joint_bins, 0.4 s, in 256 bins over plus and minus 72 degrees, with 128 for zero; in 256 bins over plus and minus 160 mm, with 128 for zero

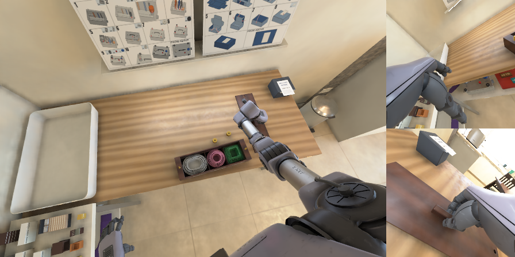R joints 16 21 40 -18 -67 110, 378 -590 824, 0 0 -100, -34 -94 0, 10, tips 16 33 126, 21 58 123, 5 58 123, -11 40 66, -27 38 60. L joints -52 0 139 0 -43 0, 224 271 1000, 12 0 -99, -99 0 -12, 96, tips 15 12 123, 26 -105 124, 5 -106 125, -16 -106 122, -40 -102 103. Torso joints 642. Base. Head -31 68. Camera 209 -30 1731, 33 -20 -92, -52 -85 0

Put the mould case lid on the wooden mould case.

121 130 144 131 122 122 0 128 128 128 128 128 128 128 128 128 128 128 128 128 128 128 128 127 128 128 128 127 255 128 128 128 128 128 128 128 128 128 128 128 128 128 128 128 128 128 128 128 128 128
